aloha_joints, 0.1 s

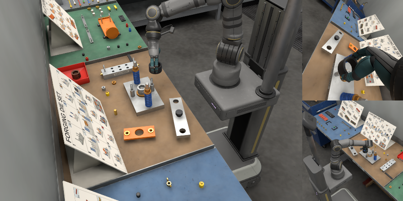R joints -41 -1 -62 111 38 71 -98, 407 -29 160, 0 0 -100, 46 89 0, 51, tips 13 5 105, 20 68 106, 6 69 105. Torso joints 520. Base. Camera 692 847 825, -20 -70 -69, -94 33 -5
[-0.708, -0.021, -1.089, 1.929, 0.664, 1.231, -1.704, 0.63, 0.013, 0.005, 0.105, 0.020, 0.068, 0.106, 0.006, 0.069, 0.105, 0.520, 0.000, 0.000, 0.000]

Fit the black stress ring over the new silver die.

[-0.645, 0.232, -1.067, 1.851, 0.920, 1.130, -1.636, 0.45, 0.014, 0.027, 0.102, 0.019, 0.056, 0.104, 0.005, 0.057, 0.103, 0.520, 0.000, 0.000, 0.000]
